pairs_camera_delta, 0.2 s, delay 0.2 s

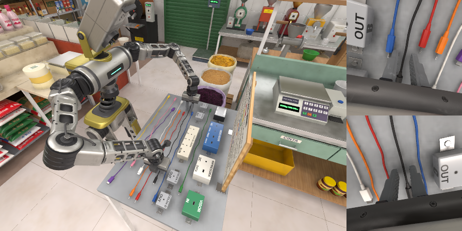R -67 264 777, 4 66 75, 93 25 -27, 21. L 109 -41 1104, -7 81 59, -93 -26 26, 21. Base. Camera 747, 1 -73 -69

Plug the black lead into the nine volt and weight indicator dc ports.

R: position x=-3 y=-16 z=-29 rotation rx=-11.8 ry=-3.5 rz=+3.5 grip=+3 | L: position x=+5 y=-31 z=-13 rotation rx=+12.2 ry=+3.3 rz=-3.3 grip=+3
